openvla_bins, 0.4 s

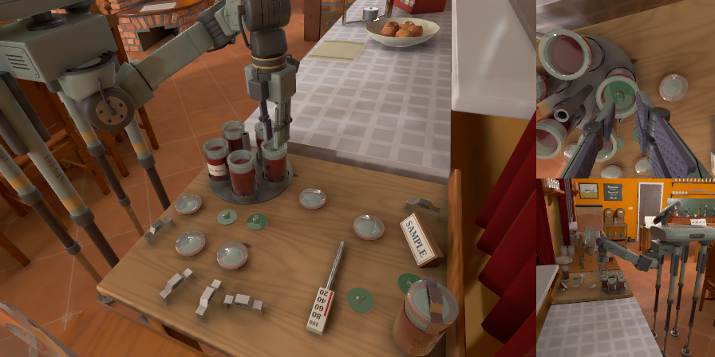R 14 -95 656, 7 75 65, 79 36 -50, 24. Base. Camera 504, -7 -75 -66

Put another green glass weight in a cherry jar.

153 162 77 128 128 128 85 128 128 128
